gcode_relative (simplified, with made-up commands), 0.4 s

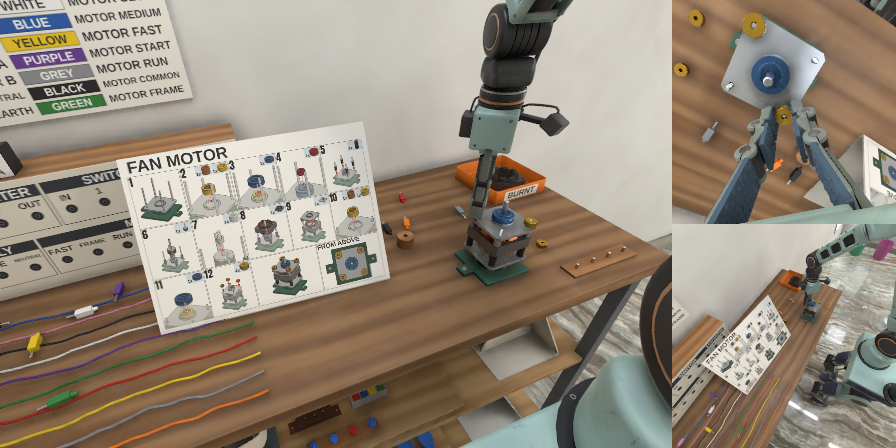R 439 -160 131, 0 0 -100, -69 72 0, 18. Base. Camera 16 244 489, 77 -24 -59, -33 -94 -6

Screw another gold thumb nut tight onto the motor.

G91 G1 X-0.3 Y0.3 Z-0.2 A0.1 B0.0 C-51.7 S8.7
